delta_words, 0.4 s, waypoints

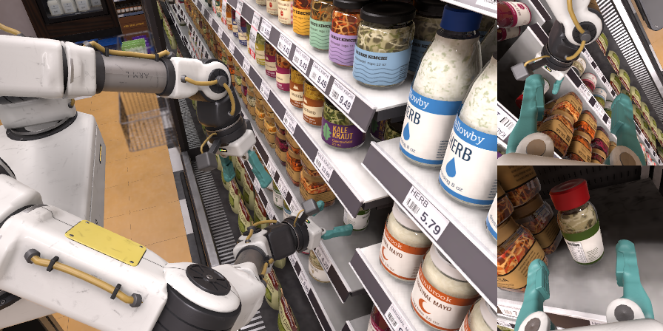R 129 585 562, 83 18 53, 54 0 -84, 72. L -40 429 527, 25 97 -8, -78 25 57, 72. Camera 649, -5 61 79, 100 8 0

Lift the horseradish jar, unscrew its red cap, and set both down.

R right 63 down 12 away 38 tipaway 0 L right 0
